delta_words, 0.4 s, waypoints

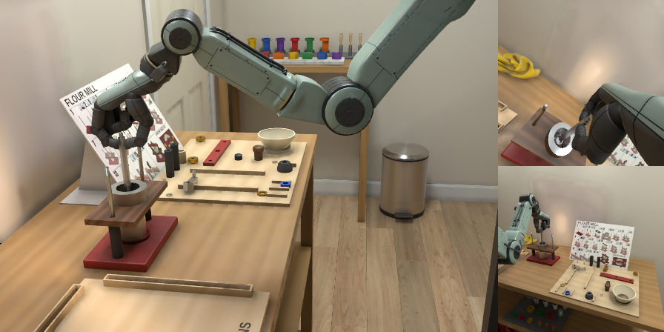R -262 370 1075, -5 100 0, -98 -5 21, 0, tips 22 42 128, 24 68 131, 8 54 75, -13 51 67. Base. Camera 582, -1 36 93, 100 3 0

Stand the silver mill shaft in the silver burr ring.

R down 8 cw 1t501510496i502490493m500500500r500500500 B500500500
